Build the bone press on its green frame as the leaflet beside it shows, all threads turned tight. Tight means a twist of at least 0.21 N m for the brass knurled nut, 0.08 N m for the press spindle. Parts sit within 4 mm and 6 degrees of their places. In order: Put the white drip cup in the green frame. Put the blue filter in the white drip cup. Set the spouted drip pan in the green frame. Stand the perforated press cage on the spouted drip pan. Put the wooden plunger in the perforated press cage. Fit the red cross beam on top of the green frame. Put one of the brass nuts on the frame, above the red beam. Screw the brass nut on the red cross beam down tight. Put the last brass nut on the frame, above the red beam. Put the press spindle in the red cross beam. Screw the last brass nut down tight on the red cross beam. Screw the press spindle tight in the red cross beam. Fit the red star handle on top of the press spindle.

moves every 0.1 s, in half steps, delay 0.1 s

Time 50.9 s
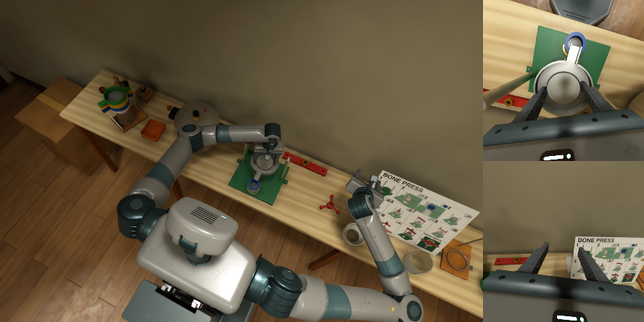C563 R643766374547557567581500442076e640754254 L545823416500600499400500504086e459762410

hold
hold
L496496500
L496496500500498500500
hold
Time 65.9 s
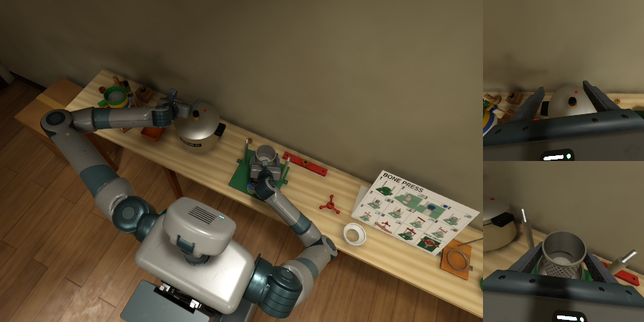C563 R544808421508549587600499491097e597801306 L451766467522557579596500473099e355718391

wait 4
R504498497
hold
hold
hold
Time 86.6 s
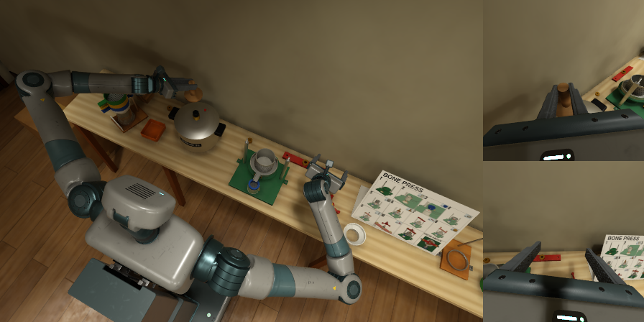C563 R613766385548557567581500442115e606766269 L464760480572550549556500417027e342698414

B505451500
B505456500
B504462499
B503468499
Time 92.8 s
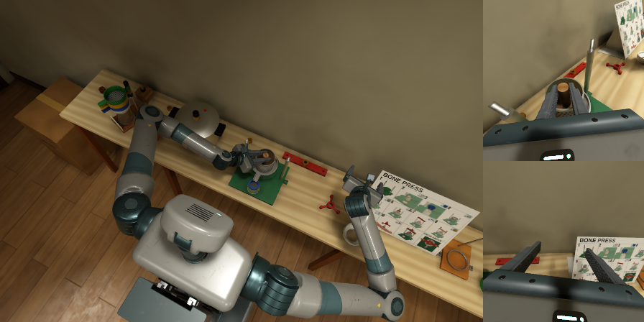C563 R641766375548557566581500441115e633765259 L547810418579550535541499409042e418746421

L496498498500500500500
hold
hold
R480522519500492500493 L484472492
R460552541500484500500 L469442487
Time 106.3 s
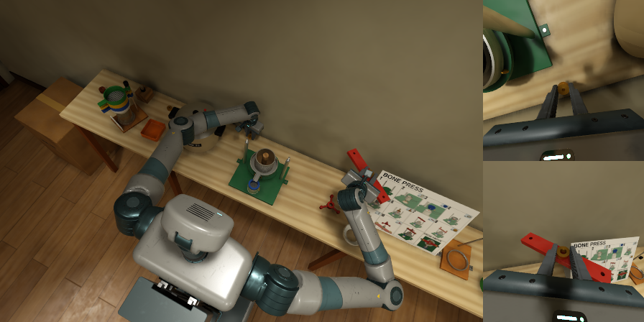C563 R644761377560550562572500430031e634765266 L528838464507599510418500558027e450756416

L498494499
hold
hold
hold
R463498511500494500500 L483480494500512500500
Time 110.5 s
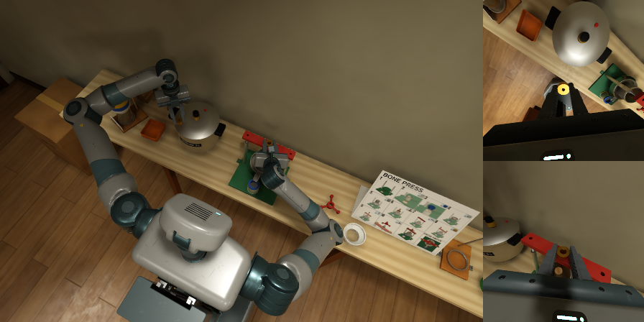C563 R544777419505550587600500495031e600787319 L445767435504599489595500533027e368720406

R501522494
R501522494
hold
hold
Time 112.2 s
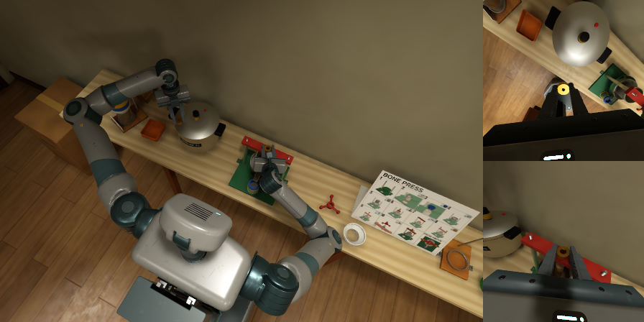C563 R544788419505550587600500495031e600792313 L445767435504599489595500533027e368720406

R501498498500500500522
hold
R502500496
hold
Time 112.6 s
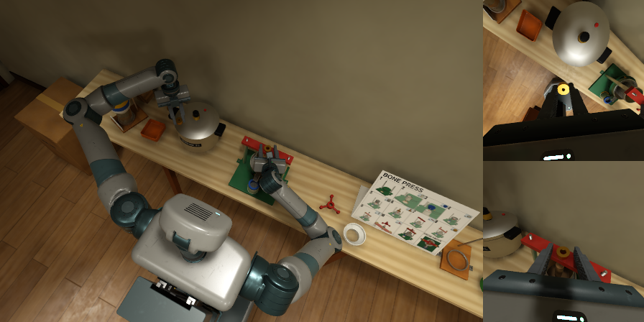C563 R544788419505550587600500495053e600792313 L445767435504599489595500533027e368720406

hold
hold
R500470482e499496506 L530500493500488500500
R503444466 L563504490500474500500
R523424453500504500500e508486511 L605510486501456503500e573498542
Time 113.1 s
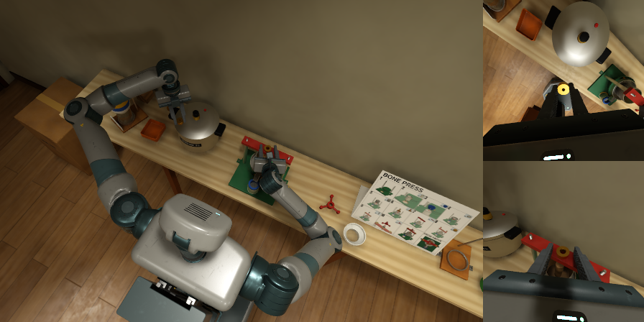C563 R544785417505550587600500495053e600792313 L449767435505599489593500538027e371721408

R554426448499508502500e535464501 L634514485501444503500e594498550
R597444452497516501500e556460476 L653516483502436501500
R636462458497522501500e575456447 L660518482502432501500
R661478458497526501500e575462423 L661518481503430499500
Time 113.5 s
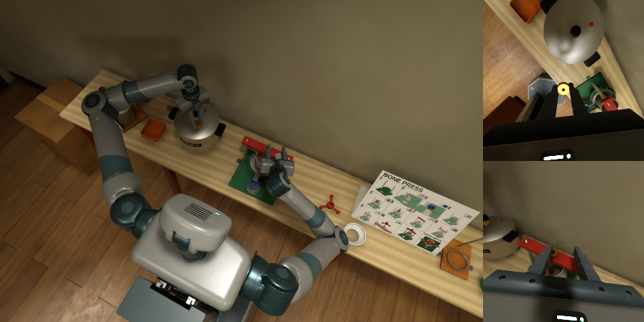C563 R557775410511551586599500487053e608786310 L472770433507599491575501566027e387720416

R671482454496528503500e577462411 L661518481503430499500
R674484445495528502500e574458403 L661518481501430498500
R673482437495528502500e571454396 L660518482501430498500
R668480429496530500500e566452392 L655520482499432497500
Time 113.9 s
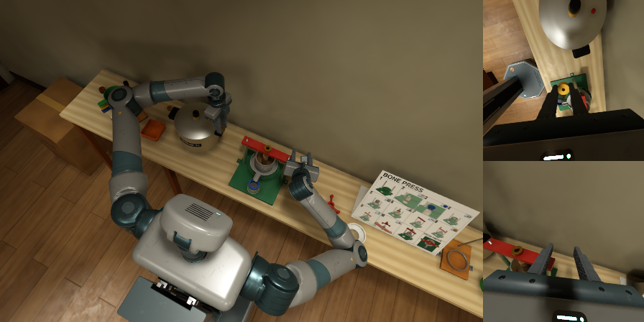C563 R585773402523553582596501472053e621780294 L498774430509599495543501590027e409720423

R661478421497530501500e561448389 L647524482500436496500
R654478413497530501500e553446386 L613538486502448496500
R649478408496528500500e547444385 L576550490501464498500
R650478415496528500500 L538542494
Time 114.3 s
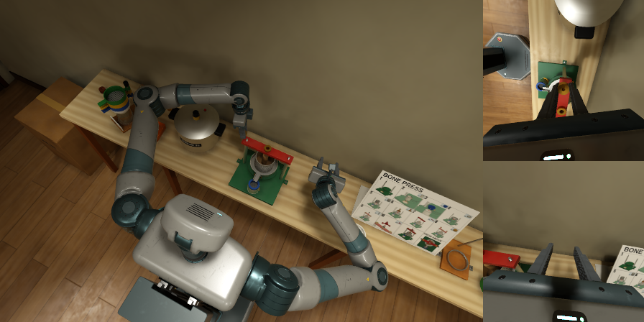C563 R612769388536555576590501457053e630771275 L519780428511599498513500599027e427723424

R650478426496528500500
R639480439496526500500 L501508498501498498500
R620484450497522501500
R579488465
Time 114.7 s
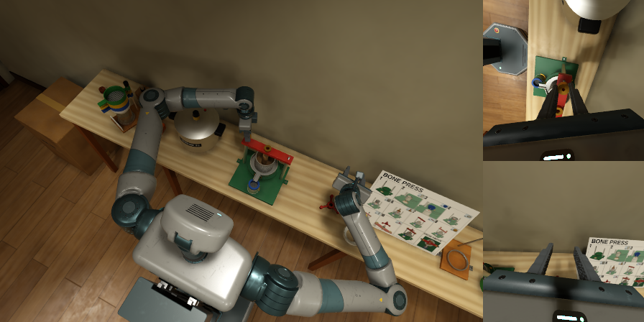C563 R635767378546557568583500444053e635760259 L521783428512599499510500600027e428725424

R540494482498508499500
R512496493
hold
hold
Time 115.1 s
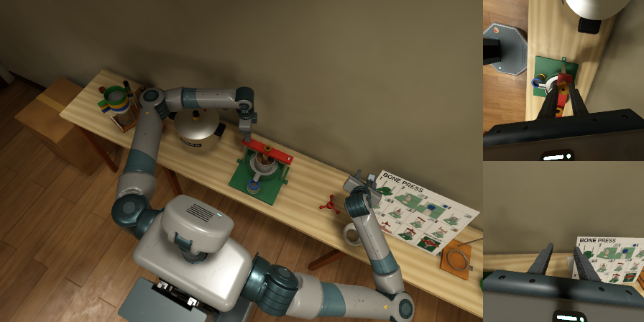C563 R641766375548557566581500441053e636758256 L521783428512599499510500600027e428725424

hold
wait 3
R493496501 L495498502
L493498501
hold
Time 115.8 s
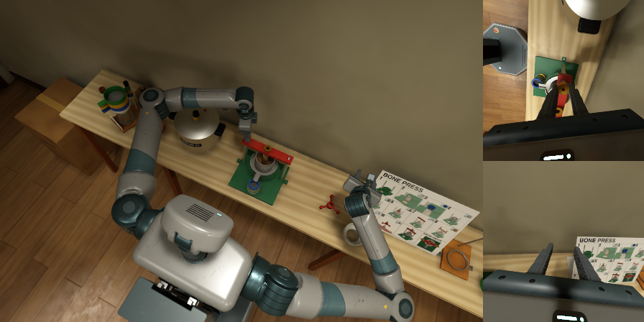C563 R641766375548557566581500441053e636758257 L521783428512599499510500600027e428725424

hold
hold
L497508501
L497516501
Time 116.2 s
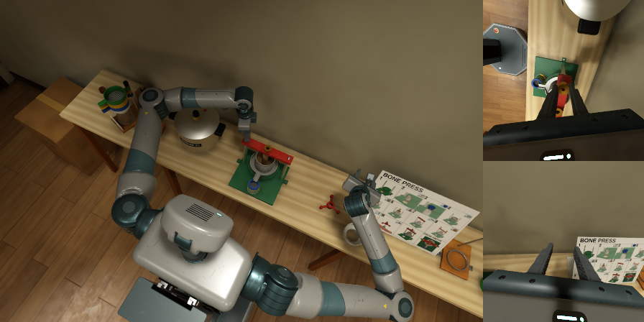C563 R640766376548557566581500441053e636758257 L521783428512599499510500600027e428725424

L496524503
L496524500
hold
L496508498
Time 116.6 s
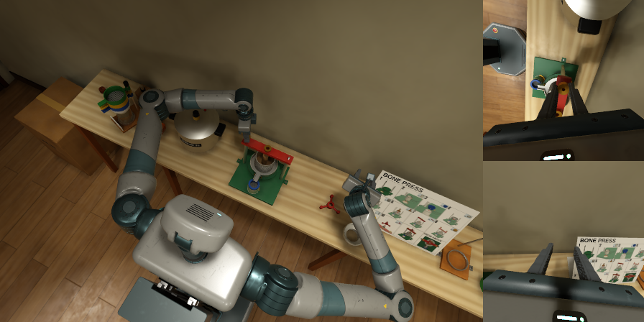C563 R640766376548557566581500441053e636758257 L521787428512599499510500600027e428727424

hold
hold
hold
L496502498
L496508498
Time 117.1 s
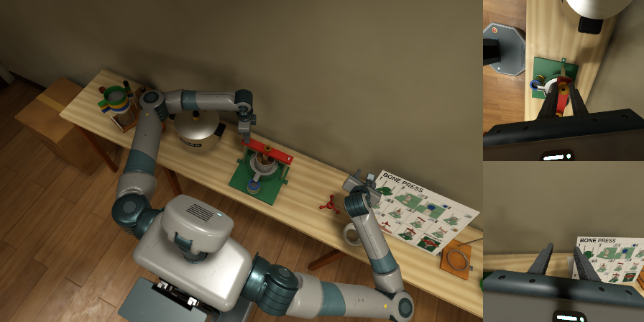C563 R641766376548557566581500441053e636758257 L521788428512599499510500600027e428727424

L496510498
L497508501
hold
hold
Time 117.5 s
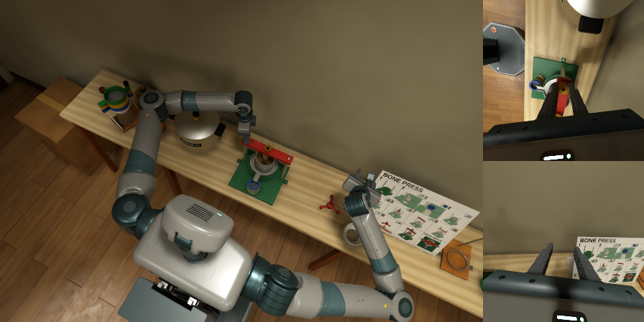C563 R641766376548557566581500441053e636758257 L521789428512599499510500600027e428728424

L496500500500500500527
hold
hold
hold
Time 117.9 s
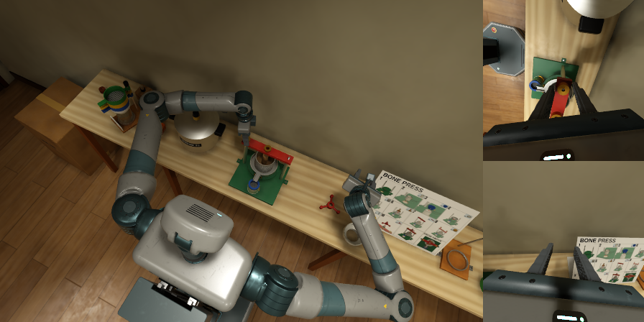C563 R640766376548557566581500441053e636758257 L520789429512599499510500600054e427729424

hold
L499490497501498507500
R496498498 L499486497501498516500
L499494497502496519500
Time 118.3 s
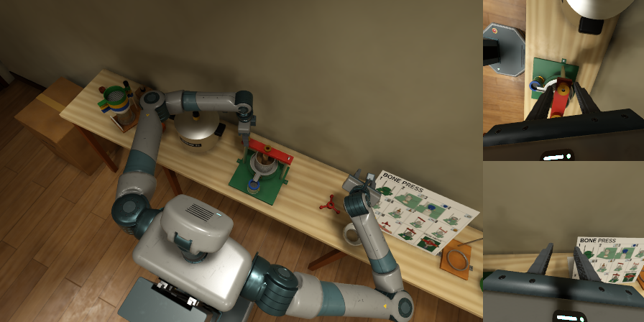C563 R640766376548557566581500441053e636758257 L521789428509600499509500600054e430727424

L496504498502496519500
L496510498
L496506500
hold
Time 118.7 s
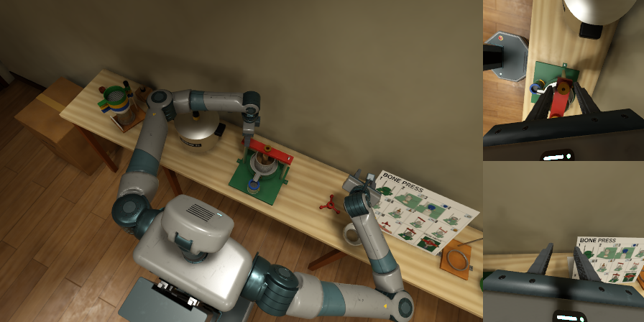C563 R641766376548557566581500441053e636758257 L521790428501600500508500600054e435726424

L496498500502500501460
L496498498500500500460
L498498499500500500466
L498498499
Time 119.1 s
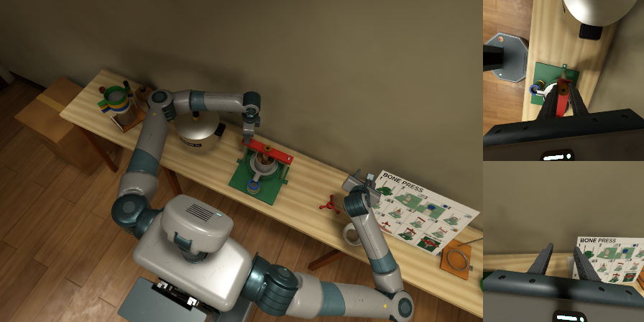C563 R640766376548557566581500441053e636758257 L520790428500600500507500600027e435726424

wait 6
L498498499500516500500
L498498499500538500500
L498498499500572500500
L498498499500604500500e504494500
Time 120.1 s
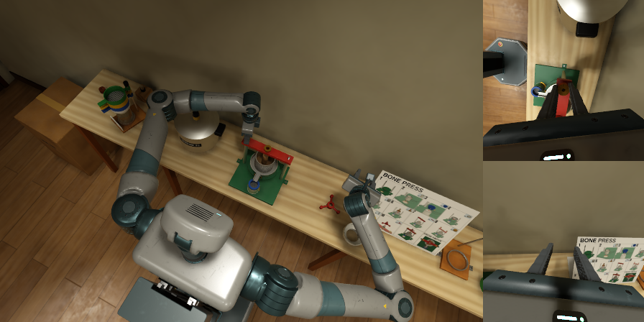C563 R640766376548557566581500441053e636758257 L520790428500600500525500597027e435726424

L498498499500626500500
L498498499500636500500
L498498499500638500500
L496498498500638500500
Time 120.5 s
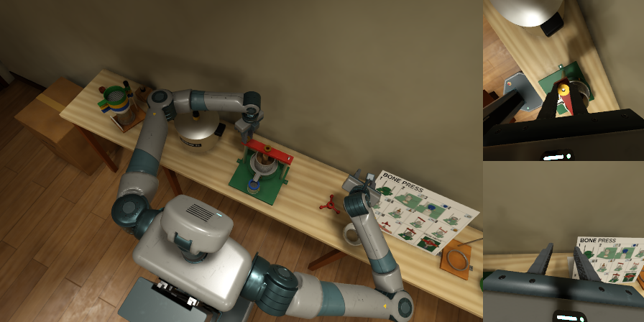C563 R640766376548557566581500441053e636759257 L520790428500600500584500555027e435726424

L496498498500638500500e504494500
L496498498500640500500
L496498498500640500500
L496498498500640500500
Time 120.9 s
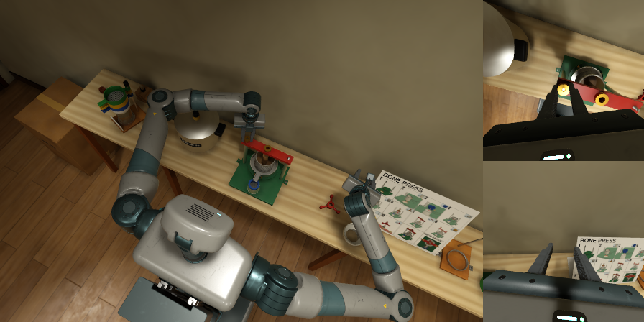C563 R640766376548557566581500441053e636759257 L521790429500600500598500479027e435725424

L496498498500640500500e504496500
L496498498500640500500
L496498498500640500500
L496498498500632500500
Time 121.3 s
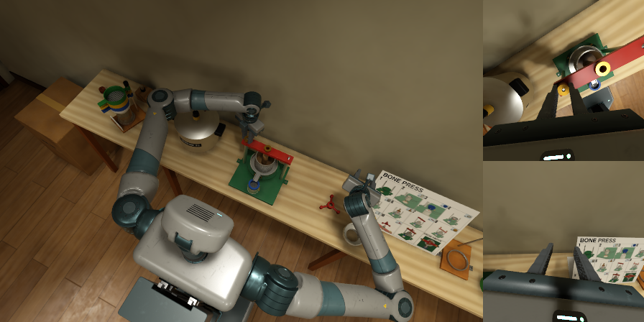C563 R640766376548557566581500441053e636759257 L521790428500600500554500416027e435725424

L496498498500596500500
hold
hold
L496498498500506500500
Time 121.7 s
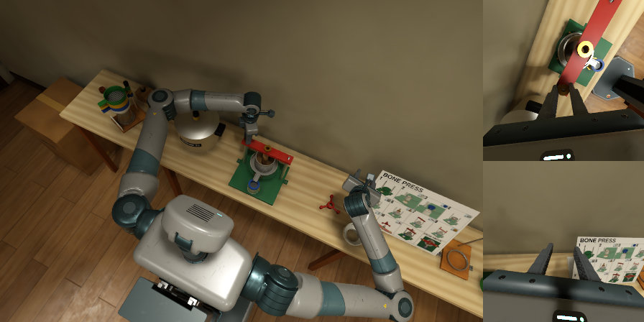C563 R640766376548557566581500441053e636759257 L521790428500600500515500401027e435725424

hold
hold
hold
L496498500500500500512
hold
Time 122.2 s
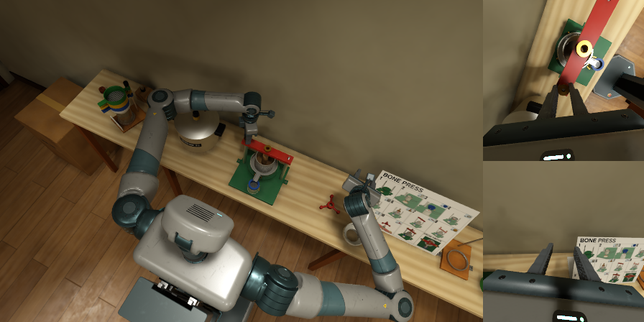C563 R640766376548557566581500441053e636759257 L521790428500600500515500401028e435725424

hold
hold
L496498498500476500500
L497498496500430500500e504496500
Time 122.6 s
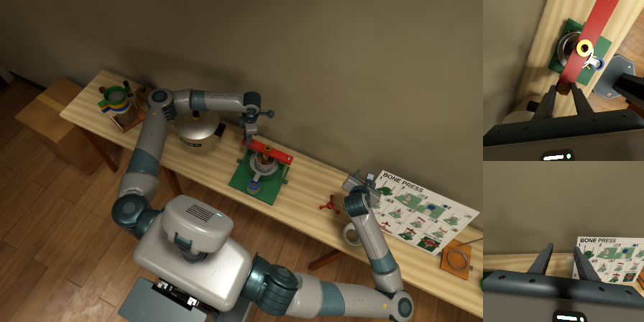C563 R640766376548557566581500441053e636759257 L520790429500600500515500401039e435725424

L496500498500390500500
L498498499500366500500
L498498499500358500500
L498498499500354500500e503504499
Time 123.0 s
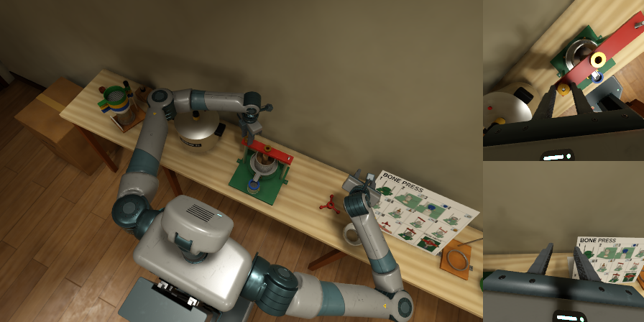C563 R640766376548557566581500441053e636759257 L520790428500600500568500426039e435725424

Re496504505 L496500498500354500500
L496498498500352500500
L496500498502354501500e504500500
L498498499502354501500
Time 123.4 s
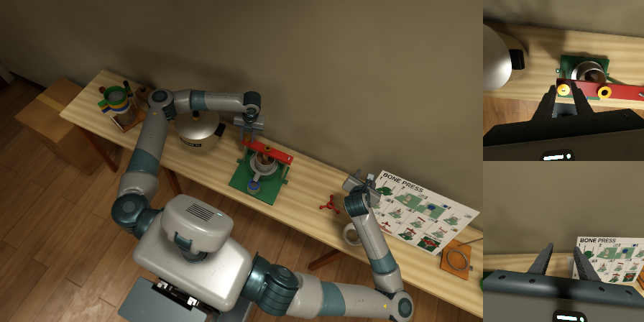C563 R640766376548557566581500441053e636759257 L520790428500600499600500501039e435726424

L498498499500354500500
L498498499500352500500
L496498498500352500500
L496498498500352500500e503506499
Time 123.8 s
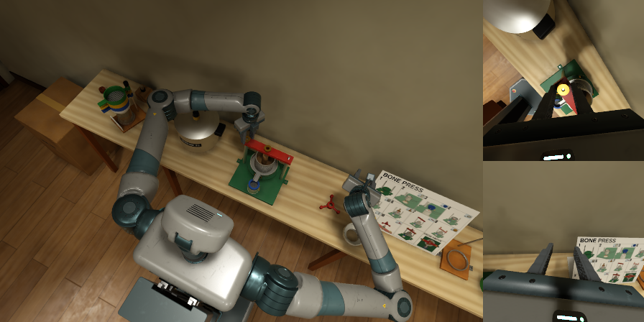C563 R640766376548557566581500441053e636760257 L521790428500600500567500575039e435726424

L496498498500354500500
L496498498500354500500
L496500498500354500500e504500500
L498498499500354500500
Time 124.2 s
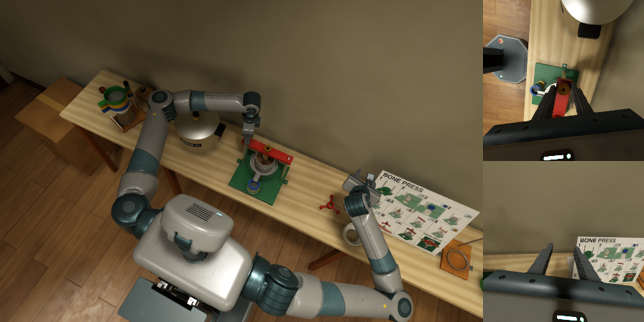C563 R640766376548557566581500441053e636759257 L520790428500600500490500599039e435727424

L497498501500354500500
L498498499500352500500
L496498498500352500500
L496498498500352500500e503508499
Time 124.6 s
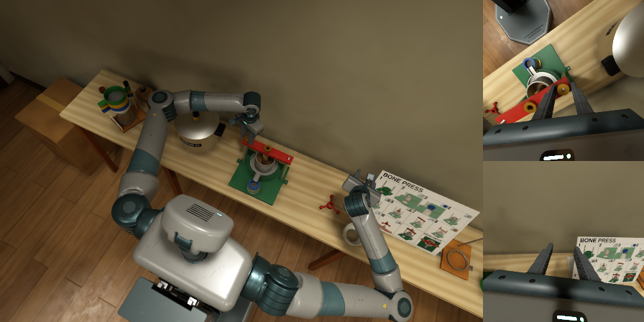C563 R640766376548557566581500441053e636759257 L521790428500600500419500559039e435727424

L496498498500354500500
L498498499500354500500
L498498499500354500500e503506499
L498498499500354500500
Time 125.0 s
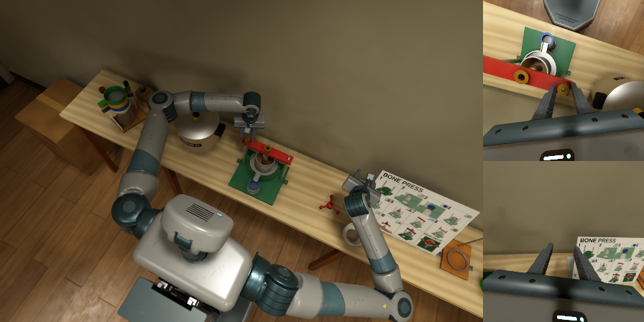C563 R640766376548557566581500441053e636759257 L521790428500600500402500480039e436728424

L496498498500354500500
L496498498500354500500e504502500
L496498498500378500500
L496498498500422500500
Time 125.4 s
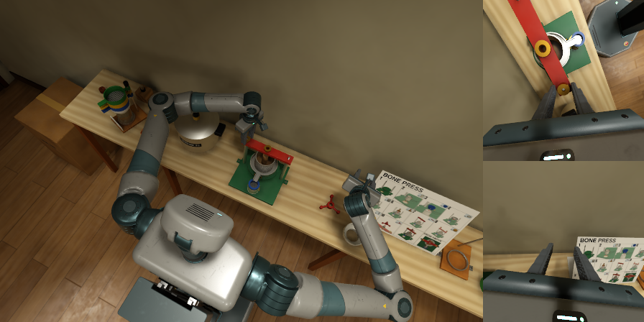C563 R640766376548557566581500441053e636759257 L520790428500600500448500414039e436729424

hold
hold
L498498499501496498483
hold
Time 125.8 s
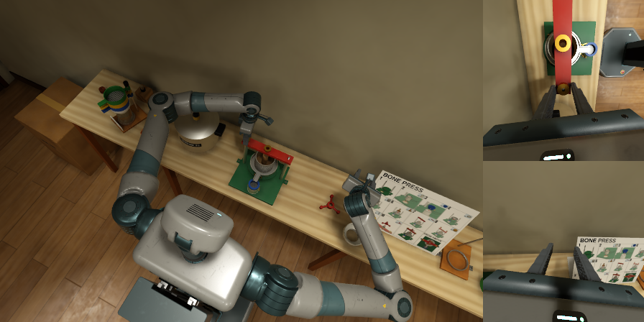C563 R640766376548557566581500441053e636759257 L520790428500600500470499405039e436729424

hold
hold
L496498498500526500500
L496500498500570500500
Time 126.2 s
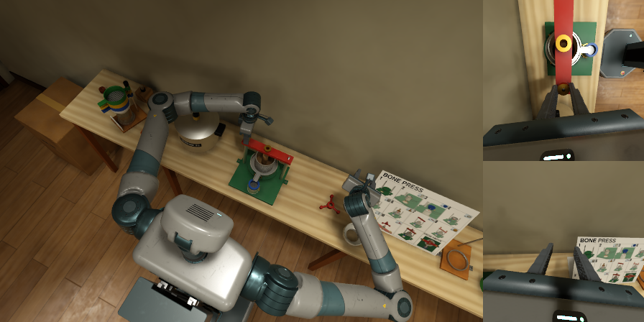C563 R640766376548557566581500441053e636759257 L521790428500600500470500404029e436729424

L496500498500610500504
L496500498500634500500e504494500
L496500498500642500500
L496500498500646500500
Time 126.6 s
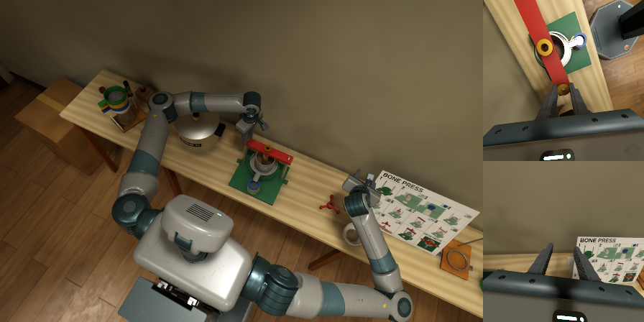C563 R640766376548557566581500441053e636759257 L521790428500600500422500438029e436728424

L496500498500646500500
L496500498500648500500e504496500
L496500498500648500500
L496500498500648500500
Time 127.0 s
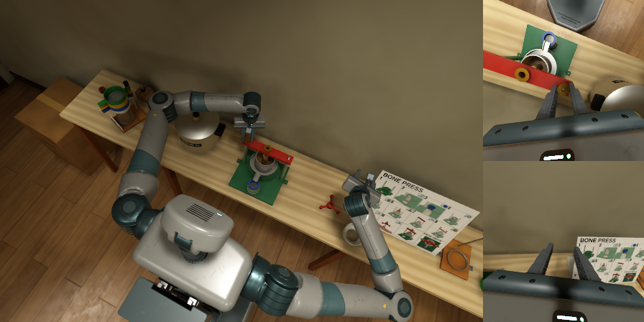C563 R640766376548557566581500441053e636759257 L521790428500600500401500516029e435727424

L496500498500646500500
L496500498500646500500e500496500
L496500498500646500500
L496500498500648500500
